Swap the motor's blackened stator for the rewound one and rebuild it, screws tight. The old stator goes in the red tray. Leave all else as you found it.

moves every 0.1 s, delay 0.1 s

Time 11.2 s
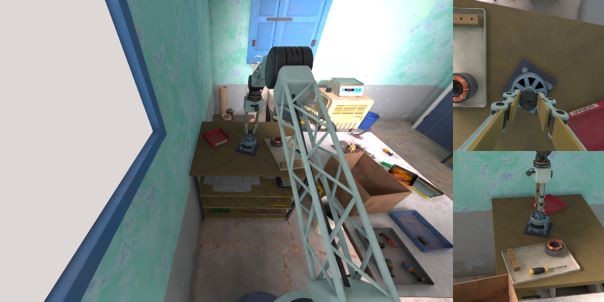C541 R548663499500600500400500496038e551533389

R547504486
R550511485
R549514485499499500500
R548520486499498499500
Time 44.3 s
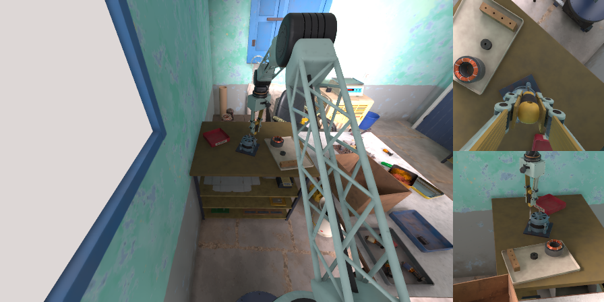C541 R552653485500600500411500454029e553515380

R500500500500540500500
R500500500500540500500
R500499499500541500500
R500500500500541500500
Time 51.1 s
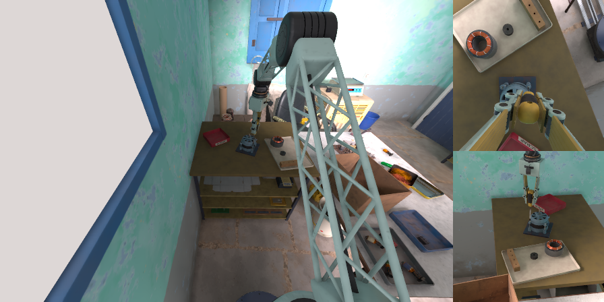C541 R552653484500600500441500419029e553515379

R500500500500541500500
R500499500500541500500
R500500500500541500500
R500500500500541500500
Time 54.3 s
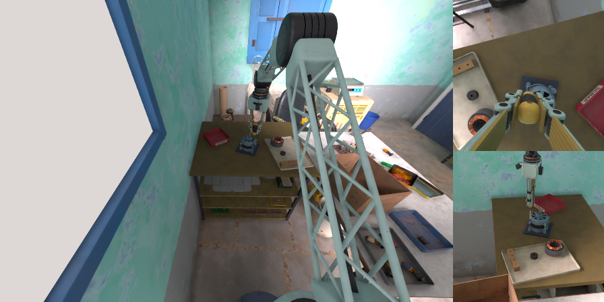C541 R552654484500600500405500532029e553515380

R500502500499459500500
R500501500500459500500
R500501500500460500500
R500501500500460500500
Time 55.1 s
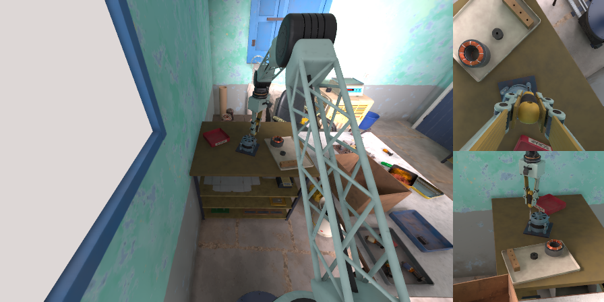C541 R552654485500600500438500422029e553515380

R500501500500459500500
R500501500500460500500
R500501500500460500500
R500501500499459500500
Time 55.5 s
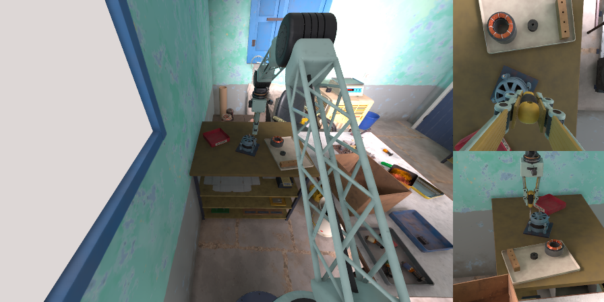C541 R552654485500600500494500400029e553515380

R500501500500459500500
R499501500500459500500
R499501500500459500500
R500501500500460500500
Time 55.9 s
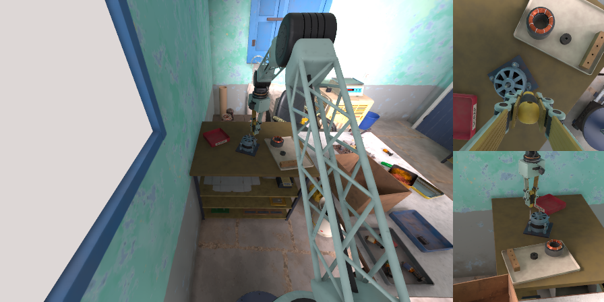C541 R552654485500600500553500415029e553515380

R500502500499460500500
R500501500499459500500
R500501500499460500500
R500501500500473500500
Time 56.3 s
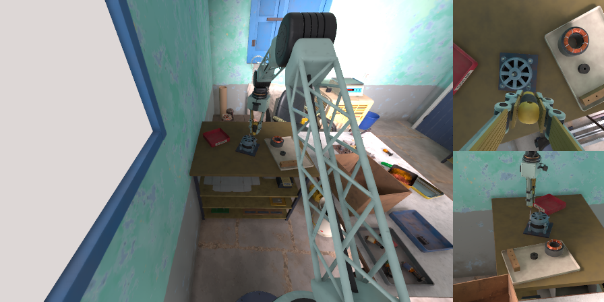C541 R552654485501600500592500461029e553515379

hold
hold
hold
R500499500500504500500
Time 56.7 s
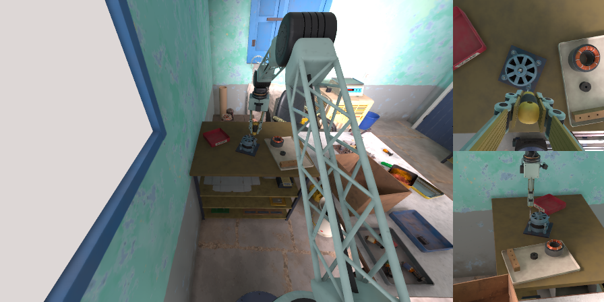C541 R552654485501600501599500484029e553515379

R500496500500510500500
R500495500500522500500
R500496500500534500500
R500498500500540500500
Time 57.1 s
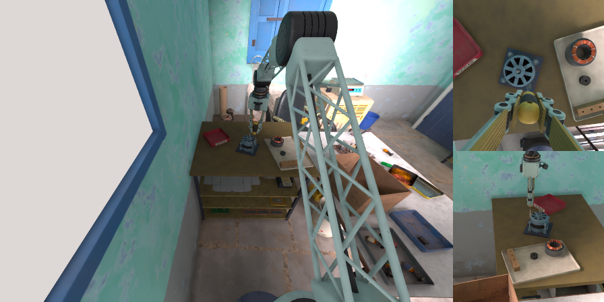C541 R552653484501600501594500467029e553514379

R500499500500541501500
R500500500500540501500
R500500500500540500500
R500500500499541500500
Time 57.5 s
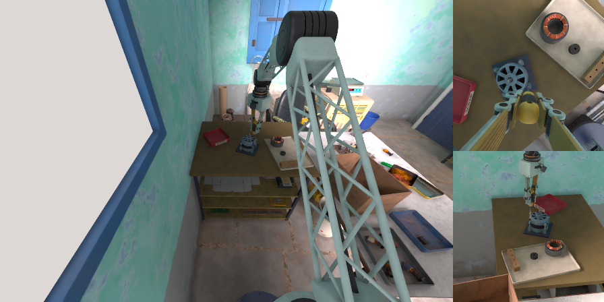C541 R552653484500600500559500419029e553514379

R500500500499540500500
R500501500500540500500
R500500500500541500500
R500499500500541500500
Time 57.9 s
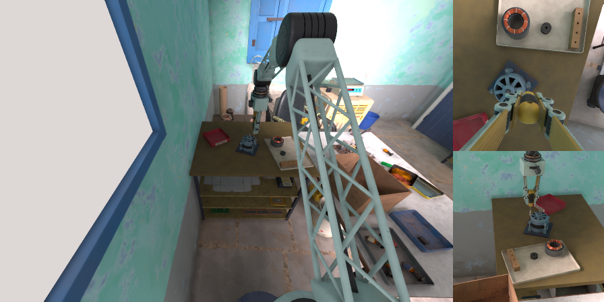C541 R552653484500600499503499400029e553515379

R500500500500540500500
R500500500500540500500
R500500500500540500500
R500500500500540500500
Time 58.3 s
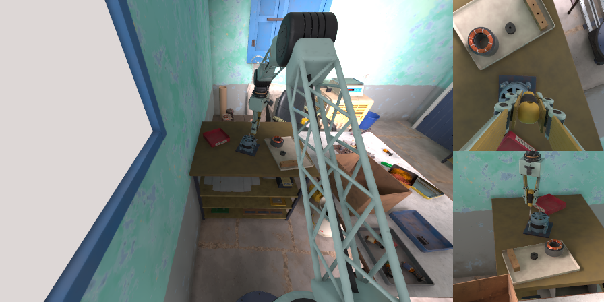C541 R552653485500600500445500417029e553515379

R500500500500541500500
R500500500500541500500
R500500500500540500500
R500500500500540500500
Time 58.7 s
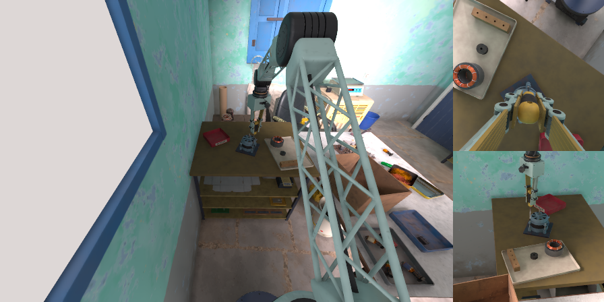C541 R552653485500600500407500463029e553515379

R500501500500537500500
R500504500500528500500
R500506500500517500500
R500503500500508500500
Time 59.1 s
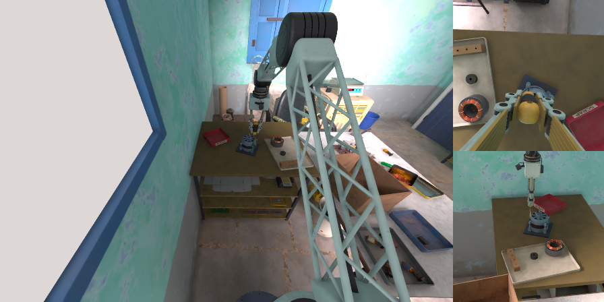C541 R552654485500600500401500515029e553515380

hold
hold
R500501500500482500500
R500501500500465500500
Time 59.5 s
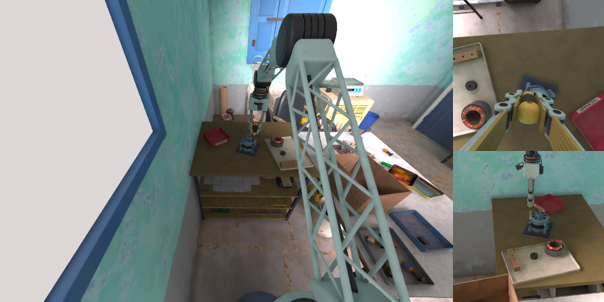C541 R552654485500600500402500522029e553515380

R500501500500459500500
R500501500500459500500
R500501500500458500500
R500501500500458500500
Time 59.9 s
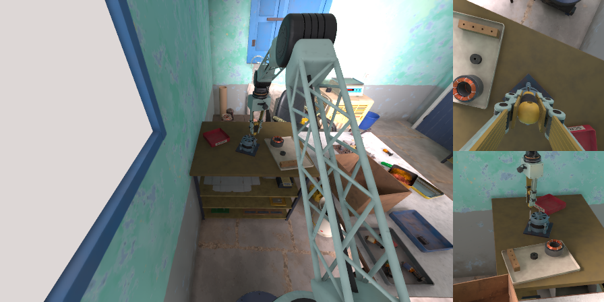C541 R552654485500600500405500468029e553515380

R500501500500458500500
R500501500500458500500
R500501500500459500500
R500501500500459500500
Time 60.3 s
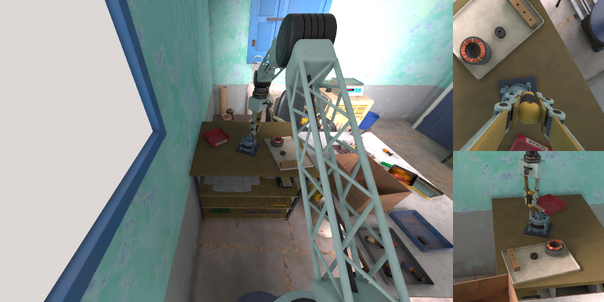C541 R552654485500600500442500419029e553515380

R500501500500459500500
R499501500500459500500
R499501500500459500500
R500501500500458500500
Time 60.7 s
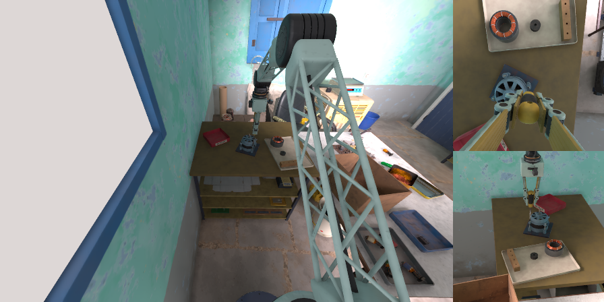C541 R552654485500600500499500400029e553515380

R500501500500458500500
R500501500500459500500
R500501500500459500500
R500501500500459500500
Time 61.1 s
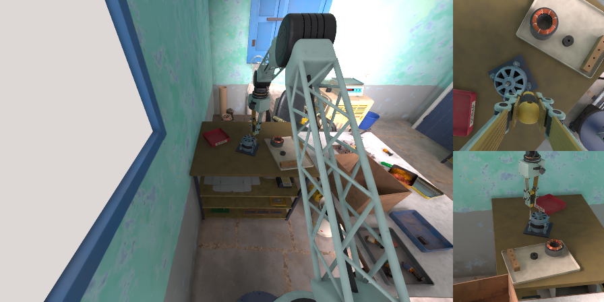C541 R552654485500600500557500418029e553515380

R500501500500459500500
R500501500500459500500
R500501500500464500500
R500501500500479500500
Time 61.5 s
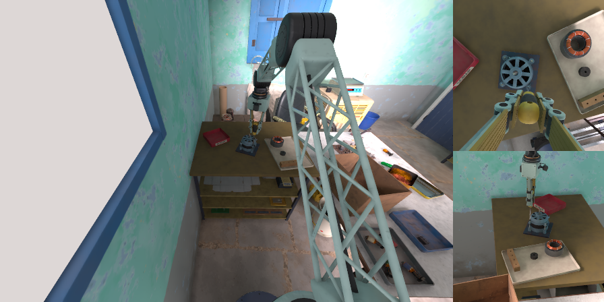C541 R552654485500600500594500466029e553515380

hold
hold
R500498500499504500500
R500495500499510500500
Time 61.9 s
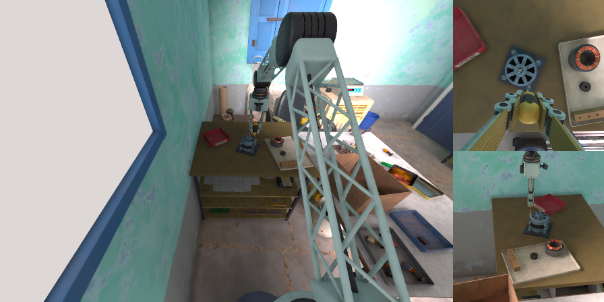C541 R552654484500600501599500484029e553515379

R499491500500523500500
R499489500500534500500
R499490500500539500500
R498495499500540500500
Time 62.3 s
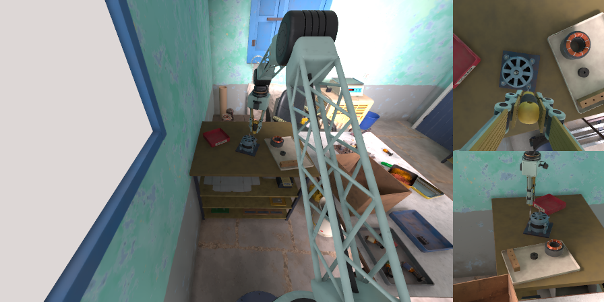C541 R552651485500600500589500454029e553514379

R497499498500540500500
R496500498500540500500
R495499498500540500500
R494499498500540500500
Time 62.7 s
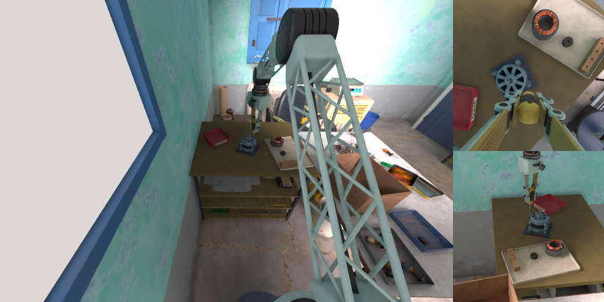C541 R551650484500600500547500412029e552513378

R493500498500540500500
R492500498500540500500
R491499498500540500500
R490499499500540500500
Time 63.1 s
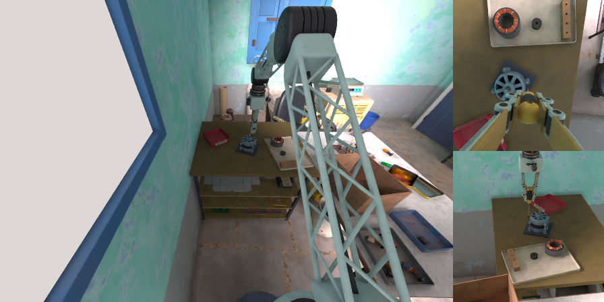C541 R548650483500600500488500401029e551512378

R489500499500540500500
R488500500500540501500
R488500501500540501500
R488500502500540500500
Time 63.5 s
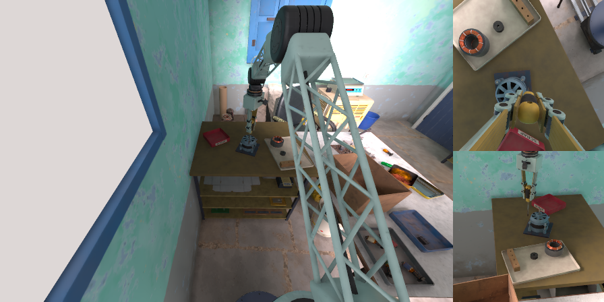C541 R543650483500600500434500425029e548512377

R488500504500540500500
R489499505500540500500
R490500506500541501500
R490501506500540501500
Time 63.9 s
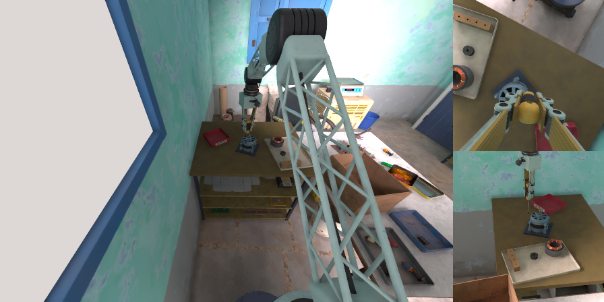C541 R538649484500600500403500475029e545513378

R490500507500540500500
R491500508500540500500
R493500509501540500500
R494500509501540500500
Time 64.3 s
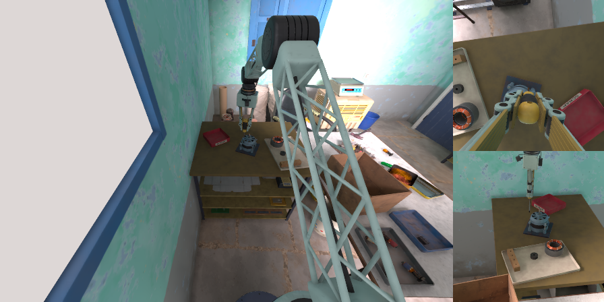C541 R534650487500600499406500535029e543517380

R495500508500540500500
R496500508500540500500
R497500507501540501500
R497499506501541501500
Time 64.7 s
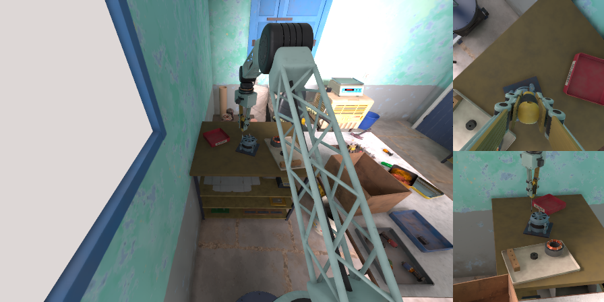C541 R532650491500600499443501582029e542520382

R498500505500540500500
R499501505500540500500
R499502504500540500500
R499504502501540500500
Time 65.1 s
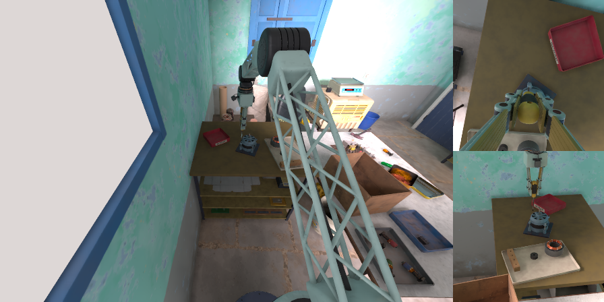C541 R531650493500600500500500600029e542523383

R500506501501534500500
R500506500500526500500
R500504500500515500500
R500502500500506500500
